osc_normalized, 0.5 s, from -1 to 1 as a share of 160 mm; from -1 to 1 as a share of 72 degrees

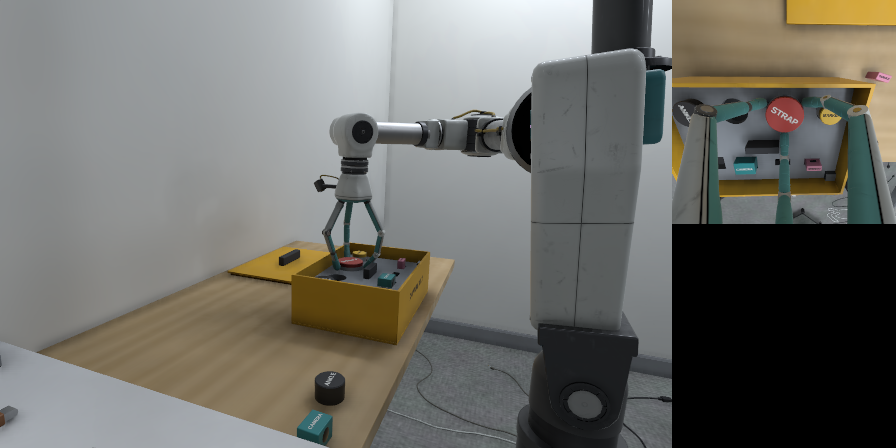R 431 -288 82, 2 -2 -100, -45 -89 1, 62, tips 0 -37 200, 33 19 200, -32 20 199. Base. Camera 79 539 343, 42 -89 -19, -90 -43 2

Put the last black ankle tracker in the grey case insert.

[-0.030, 0.090, 0.213, 0.000, 0.001, -0.003, 0.28, 0.000, -0.007, 0.000, 0.000, 0.000, 0.000, 0.002, -0.008, 0.006, 0.000, 0.000, 0.000]
